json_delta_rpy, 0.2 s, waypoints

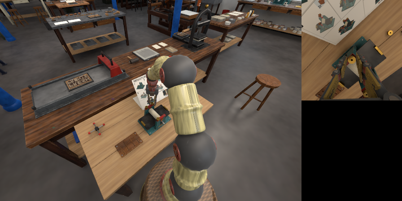R 595 -163 158, 0 -1 -100, -52 -85 1, 30. Base. Head -29 48. Camera 47 152 898, 58 -32 -75, -48 -88 0

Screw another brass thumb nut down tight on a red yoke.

{"arm": {"position": {"x": 0.0, "y": -0.4, "z": -0.3}, "grip": 0.00}, "base": {"forward": 0.2, "left": 0.1, "turn_left": 0.0}}
